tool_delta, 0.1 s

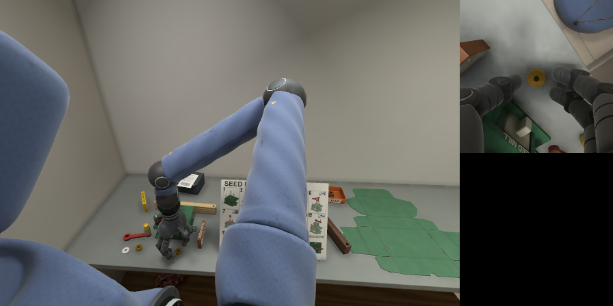R -212 761 546, 0 100 0, -72 0 -69, 38, tips 0 -31 177, 15 30 178, -15 30 178. Base. Camera 798, 0 51 86, 100 1 0

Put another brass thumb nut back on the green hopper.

R500500513500500500499t500500500i500500500m500500500 B500500500
